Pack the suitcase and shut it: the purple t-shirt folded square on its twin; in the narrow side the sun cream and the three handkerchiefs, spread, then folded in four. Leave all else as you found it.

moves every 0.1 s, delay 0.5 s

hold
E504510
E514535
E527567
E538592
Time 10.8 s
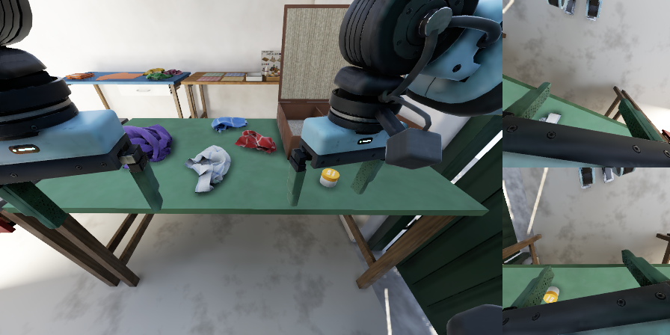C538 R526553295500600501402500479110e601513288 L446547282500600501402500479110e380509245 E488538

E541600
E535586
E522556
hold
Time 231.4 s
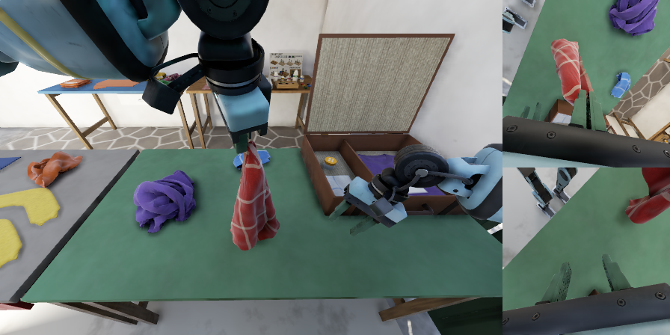C541 R554603306464593496422472556050e631542256 L488544312500595531465471589003e414505286 E500541

R484503505490511509500
R484504505490511509500
R484503505490511508500
R485503505491511508500
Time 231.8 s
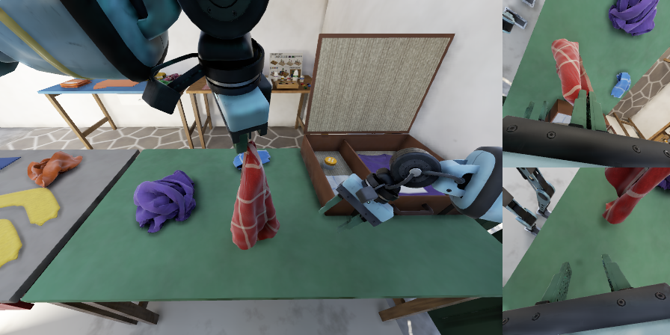C541 R547603309451587499440467573050e630543258 L488544312500595531465471589003e414505286 E500541

R485504504491511508500
R486505504490511508500
R487504504490511509500
R489504503490511509500
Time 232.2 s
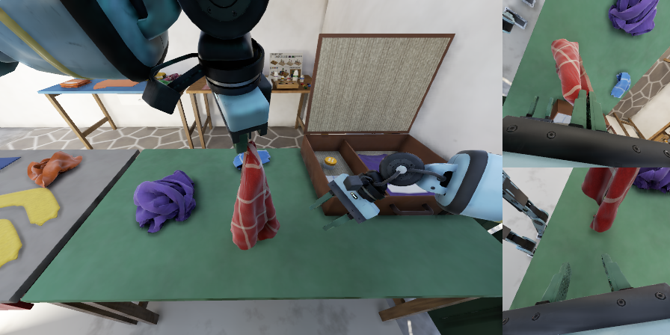C541 R540604311440580495457473586050e628546261 L488544312500595531465471589003e414505286 E500541

R490504503490511508500e499505501
R492503502490511508500
R494502501491510508500
R497502501495507505500
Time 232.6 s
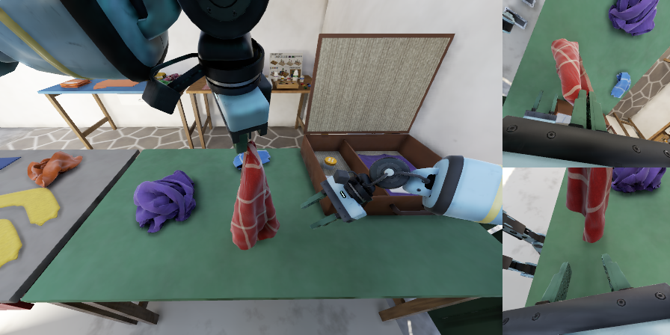C541 R534606313430571495475482595050e626549264 L488544312500595531465471589003e414505286 E500541

hold
hold
L499499500500507502500
L499499501500514504500
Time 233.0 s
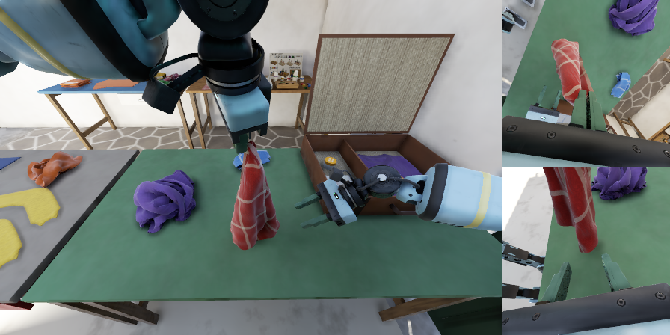C541 R529607314421561497493496600050e626552264 L488544312500595531465471589003e414505286 E500541

L499499501500516505500
L498498501500516505500
L498497502500517505500
L498498502500517505500
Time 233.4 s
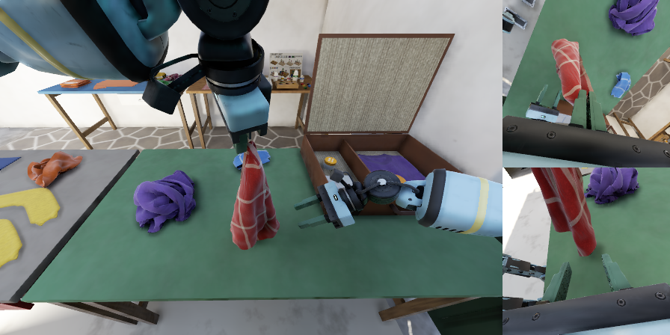C541 R528608315418557500499500600050e626554263 L488544312500595531465471589003e414505286 E500541

L498498502500516506500
L497498502501516506500
L498497501501516505500e498499499
L498497501500516505500
